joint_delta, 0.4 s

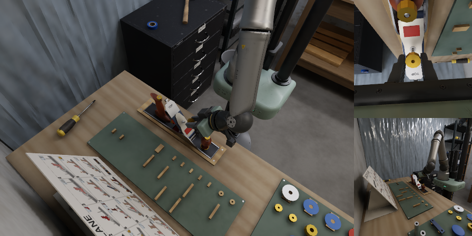R joints -5 24 19 123 -52 69 -31, 425 -6 929, 0 -70 -71, 100 0 0, 27. Torso joints 482. Base. Camera 846 237 1639, -46 -34 -82, -62 78 3

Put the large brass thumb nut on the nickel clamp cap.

R510515483517468470520473 B500500500
